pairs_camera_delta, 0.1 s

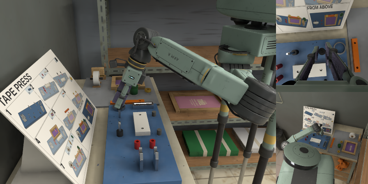R -69 36 807, -40 83 38, 0 -42 91, 20. Base. Camera 1311, 0 -91 -42

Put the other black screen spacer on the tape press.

position x=+0 y=+5 z=+2 grip=-10 | base forward=+0 left=+0 turn_left=+0.0
